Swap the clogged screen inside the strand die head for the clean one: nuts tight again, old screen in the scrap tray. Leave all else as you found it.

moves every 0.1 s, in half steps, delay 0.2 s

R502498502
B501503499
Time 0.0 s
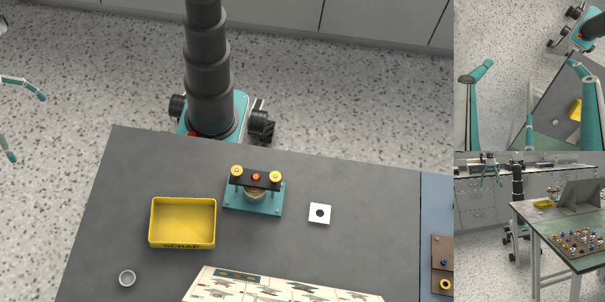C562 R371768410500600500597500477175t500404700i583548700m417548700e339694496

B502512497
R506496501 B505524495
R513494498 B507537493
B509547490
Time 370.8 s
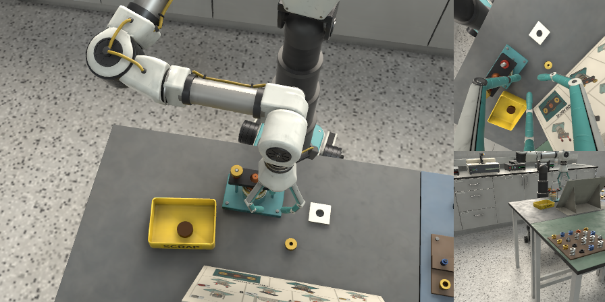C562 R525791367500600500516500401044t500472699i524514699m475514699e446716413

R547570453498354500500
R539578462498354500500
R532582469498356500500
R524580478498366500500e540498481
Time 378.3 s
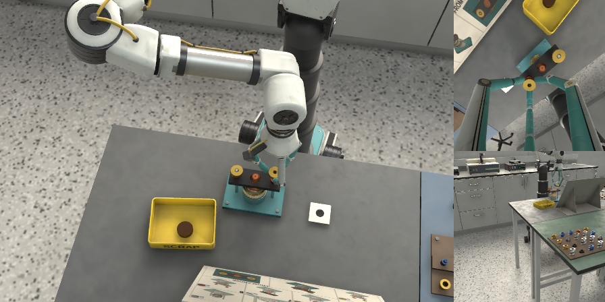C562 R524786387500600500488501599024t500482698i515510698m484510698e439689410

R506504501
R506508501
R506508501
R504510501
R502512500
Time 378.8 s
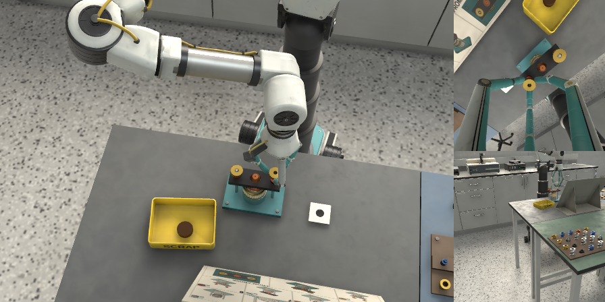C562 R524787387500600500488500599024t500482698i515510698m484510698e439690410

R502514500
R502514500
hold
hold
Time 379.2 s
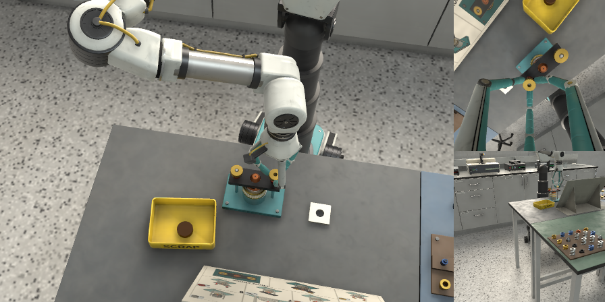C562 R525789387500600500488500599024t500482698i515510698m484510698e440692410

hold
R502500500500520500500t500517495i472485488m529483487
R502500500500544500500t500516495i473485488m528484487
R502500500500584500500i474486489m527484488
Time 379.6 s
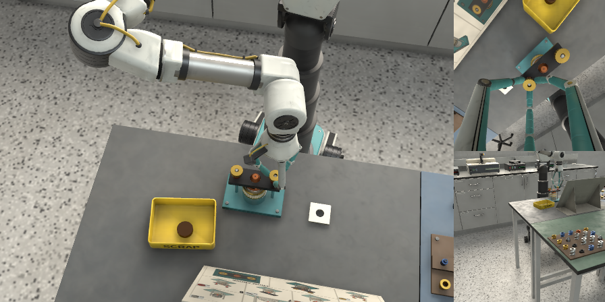C562 R525790387500600500490500600024t500482698i515510698m484510698e440692410

R502500500500618500500m526484488
R502500500500642500500t500515496i474487489m526484489
R502500500500654500500m525484489e491546519
R502500500500660500500i475487490
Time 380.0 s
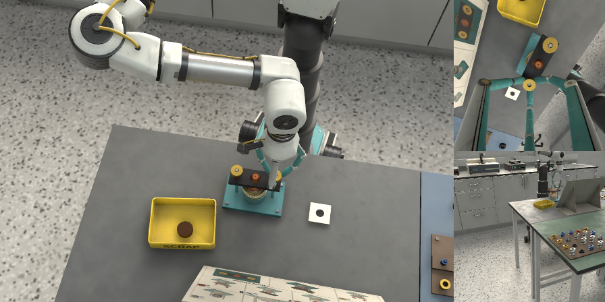C562 R525790387501600500542500591024t500482698i515510698m484510698e439697412

R502500500500662500500
R502500498500662500500e495548519
R500500500500662498500
R500500500500662498500
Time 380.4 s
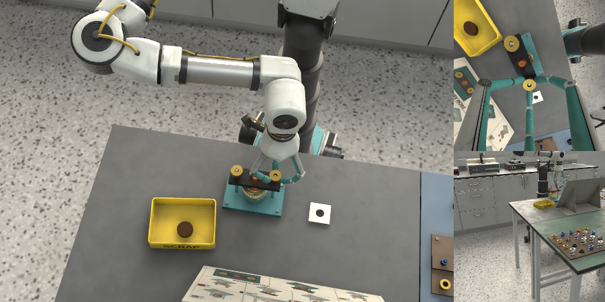C562 R525790387500600499596500526024t500482698i516509698m484510698e438705415

R502500500500662498500
R502500500502662500500e502552523
R502500500502662500500t500514496i473488489m525486489
R500500500502662500500
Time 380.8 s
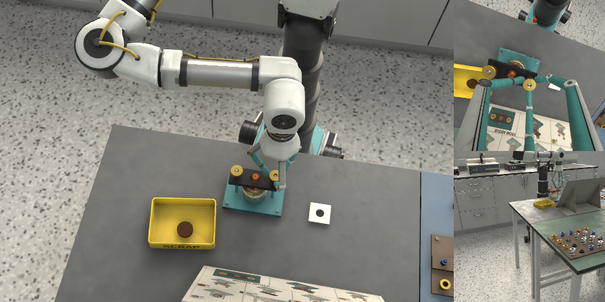C562 R525790387501600499582499443024t500482698i516509698m484509698e438713418

R500500500500662500500
R500500500500662500500e507554528
R500500500500662500500
R500500500500662500500
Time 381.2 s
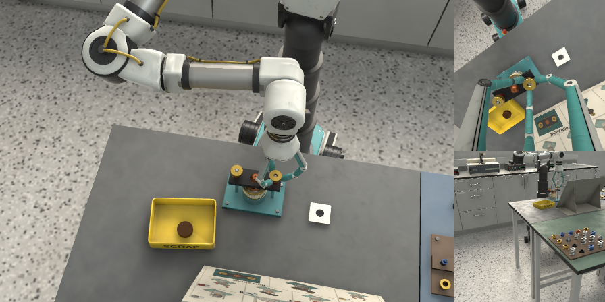C562 R525790387501600500509500400024t500482698i516509698m484509698e440722422

R500500500500662500500e514550525
R502500500500662500500e507530516
R502500500500654500500
R502500500500614500500
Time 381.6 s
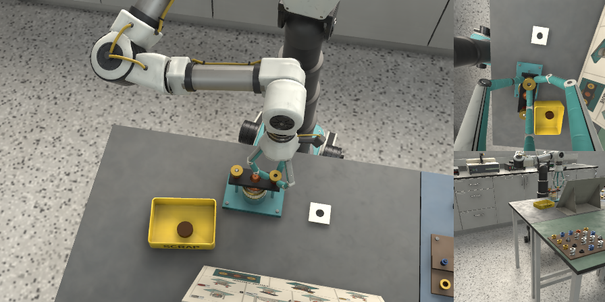C562 R525790387501600500429500429024t500481698i516509698m484509698e442730425

Rt500516495i474490489
hold
R502500502500510502500
hold
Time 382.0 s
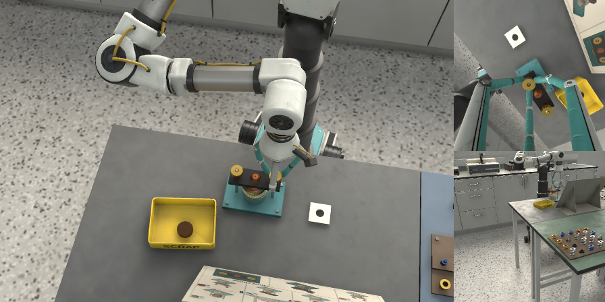C562 R525790387501600499404501471024t500481698i515509698m484509698e443733427

hold
hold
R502500500500498500500t500512497i481492493m518489493
R502500500500496500500t500504499i493497498m506496498e494492499
R502500502500486500500t500499500i501500500m499500500e492488497
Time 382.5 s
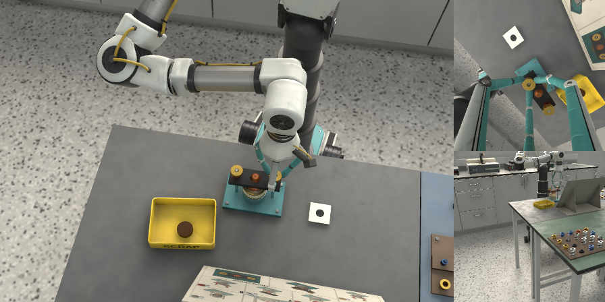C562 R525790387501600499404500472024t500481698i515509698m484509698e443733427

R502500502500470500500t500499500i501501500m499501500
R502500502500428500500t500498500i501501500m499501500
R502498500500388500500t500498500i501501500m499502500
R504498501500358502500t500497500i502501500m498502500e480442474
